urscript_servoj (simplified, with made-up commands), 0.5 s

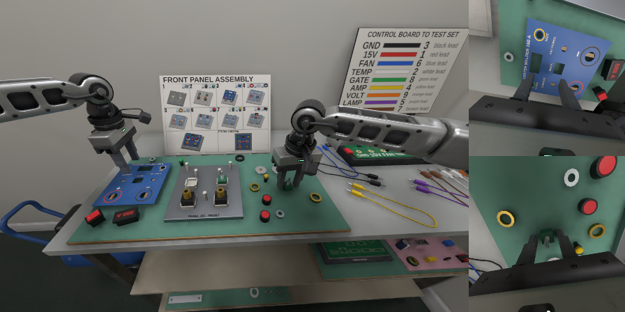R joints 89 44 -90 104 -90 90 -126, 440 -177 33, 0 0 -100, -10 99 0, 40. L joints 109 49 -109 85 -77 86 -56, 502 292 79, 0 0 -100, -100 -1 0, 49. Torso joints 330. Base. Camera 127 -4 377, 80 -4 -60, -4 -100 0
right: servoj([1.5608, 0.7709, -1.5623, 1.8141, -1.5775, 1.5748, -2.2020])
right: rq_move(163)
left: servoj([1.8940, 0.8540, -1.9100, 1.4790, -1.3487, 1.5004, -0.9831])
left: rq_move(141)
set_torso([0.330])
set_base([0.000, 0.000, 0.0000])

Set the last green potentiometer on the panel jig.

right: servoj([1.5594, 0.7713, -1.5624, 1.8150, -1.5785, 1.5739, -2.2077])
right: rq_move(223)
